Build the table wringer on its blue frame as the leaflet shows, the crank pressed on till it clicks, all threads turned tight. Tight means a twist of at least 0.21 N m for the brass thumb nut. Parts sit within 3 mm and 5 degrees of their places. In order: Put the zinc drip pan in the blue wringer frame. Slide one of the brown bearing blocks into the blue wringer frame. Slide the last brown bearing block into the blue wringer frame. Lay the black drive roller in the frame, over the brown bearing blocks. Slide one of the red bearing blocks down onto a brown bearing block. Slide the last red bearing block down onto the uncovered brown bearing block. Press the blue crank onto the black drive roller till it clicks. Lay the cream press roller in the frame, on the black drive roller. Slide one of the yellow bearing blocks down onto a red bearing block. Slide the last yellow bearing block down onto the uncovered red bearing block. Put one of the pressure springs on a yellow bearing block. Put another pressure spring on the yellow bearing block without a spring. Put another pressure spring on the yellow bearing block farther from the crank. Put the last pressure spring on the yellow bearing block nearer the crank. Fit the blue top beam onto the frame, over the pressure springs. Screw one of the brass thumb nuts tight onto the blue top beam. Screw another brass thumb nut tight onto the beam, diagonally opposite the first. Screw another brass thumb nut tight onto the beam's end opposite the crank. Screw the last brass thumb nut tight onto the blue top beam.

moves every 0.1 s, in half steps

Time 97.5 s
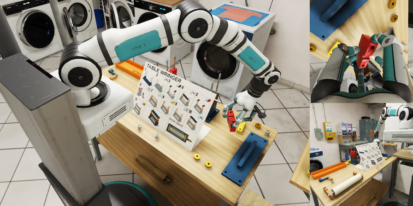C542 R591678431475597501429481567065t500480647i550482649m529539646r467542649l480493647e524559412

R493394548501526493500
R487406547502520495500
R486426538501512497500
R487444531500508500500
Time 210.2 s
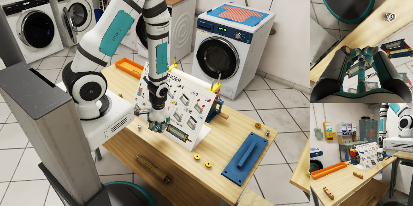C542 R502699431500600500570500571014t500486646i513496646m508512646r491513646l486496647e492535424

R521450510
R530432514
R539412521500502500500
R549398527t500511494i487507492m490487491r507488493
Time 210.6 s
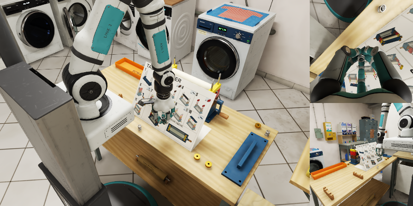C542 R509685434500600501572500570014t500486646i513496646m508512646r491513646l486496647e480526417

R558390531500498500500
R563390531500494500500
R570396532500490500500
R577404533500484500500
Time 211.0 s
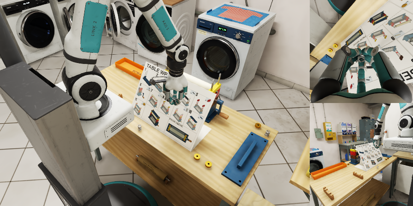C542 R520664440500600501570499572014t500487646i513497646m507513647r490513646l486496647e467519409

R576420531500480500500
R567438527500478500500
R552458519500480500500i487505492m491485491
R540472513500484500500
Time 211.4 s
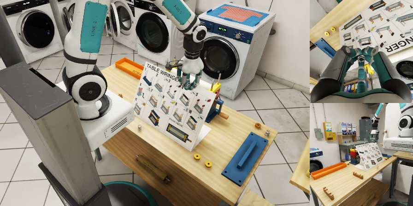C542 R537647448500600501557500582014t500487646i513497646m508513647r490513646l486496647e468519409

R531480509500486500500
R532482511499486498500
R546478517499484498500
R565472528500484500500
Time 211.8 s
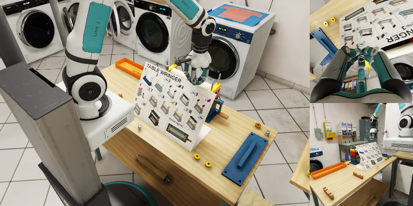C542 R545642451500600500547500588014t500487646i513496646m508513647r490513646l486496647e472521411

R580476540500494500500
R589488552502510499500
R579506555502528499500t500512493i488506493m491485490
R561522550500540500500
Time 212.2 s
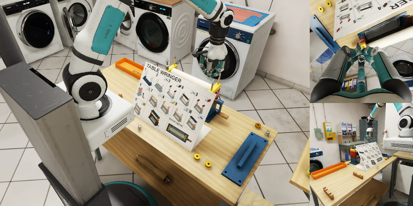C542 R563640462500600500553500585014t500487646i513496646m508513647r490513646l486496647e485529418

R535530534499532498500
R516528514501518497500
R504514503
R499502498502502499500
